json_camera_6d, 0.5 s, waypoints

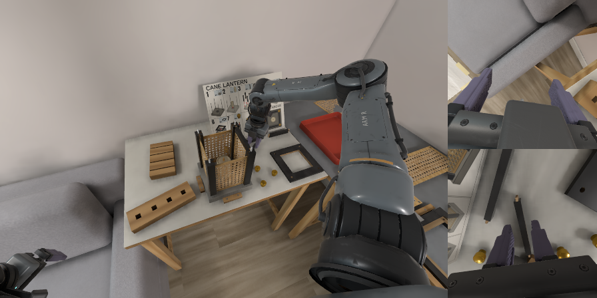R 144 -28 858, 0 66 75, 84 41 -36, 30. L -469 328 453, -19 51 84, 45 -72 53, 94. Base. Head -63 48. Camera 683, 0 -66 -75
{"right": {"position": [0.144, -0.028, 0.858], "rotation": [0.544, -0.629, 0.555, 0.839, 0.409, -0.359], "gripper": 0.030}, "left": {"position": [-0.469, 0.328, 0.453], "rotation": [-0.871, -0.483, 0.089, 0.451, -0.715, 0.534], "gripper": 0.094}, "base": [0.000, 0.000, 0.000], "head": [-1.097, 0.846]}

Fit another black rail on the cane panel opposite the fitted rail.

{"right": {"position": [0.144, 0.000, 0.891], "rotation": [0.544, -0.629, 0.555, 0.839, 0.409, -0.359], "gripper": 0.030}, "left": {"position": [-0.469, 0.328, 0.453], "rotation": [-0.871, -0.483, 0.091, 0.452, -0.715, 0.533], "gripper": 0.094}, "base": [0.000, 0.000, 0.000], "head": [-1.098, 0.847]}
